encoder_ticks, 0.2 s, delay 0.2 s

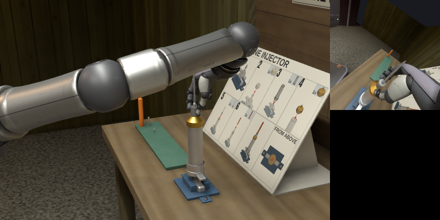R joints 127 59 55 61 -33 -97 -61, 473 -315 204, -28 10 -96, 35 94 -1, 25, tips 13 20 104, 20 57 105, 6 58 105, -8 34 55. Torso joints 688. Base. Camera -136 -1048 541, 55 77 -34, 80 -59 -4
3493,2718,2674,2746,1674,939,1354,25,13,20,104,20,57,105,6,58,105,-8,34,55,688,0,0,2048

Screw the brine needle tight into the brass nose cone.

3425,2616,2687,2610,1697,790,1150,12,13,26,104,20,48,105,6,51,105,-8,34,55,688,0,0,2048
